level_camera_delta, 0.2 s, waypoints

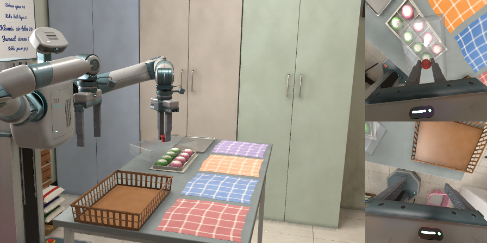R -322 367 1409, 0 100 0, -20 0 -98, 128. L -70 436 1698, 0 100 0, 68 0 -73, 31. Base. Camera 569, 0 21 98, 100 -2 0

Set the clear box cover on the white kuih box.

R500500500500500500500 L515502524500480500498
